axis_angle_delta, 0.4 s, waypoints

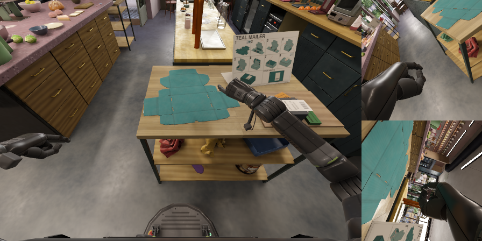R 608 -245 1009, 91 -26 -32, 31 94 14, 0, tips 33 78 94, 29 110 121, 5 40 64, -10 37 58, -22 37 54. L 276 420 978, 0 0 -100, -100 0 0, 0, tips 32 -78 95, 29 -110 122, 6 -40 64, -9 -38 59, -22 -38 55. Base. Head 0 49. Camera 81 1 1399, 64 0 -77, 0 -100 0

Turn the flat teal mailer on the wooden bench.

right position: -3.0 -3.5 -5.3; rotation: 0.65 0.68 -0.33 41.6; thumb: 0.0 0.0 0.0; index: -0.1 0.0 0.0; middle: 0.0 0.0 0.0; ring: 0.0 0.1 0.0; little: 0.0 0.0 0.0
left position: 0.0 0.0 0.0; rotation: -0.87 0.50 0.00 0.1; thumb: 0.0 0.0 0.0; index: 0.0 0.0 0.0; middle: 0.0 0.0 0.0; ring: 0.0 0.0 0.0; little: 0.0 0.0 0.0
base: 0.0 0.0 0.0
head: 0.2 -0.1
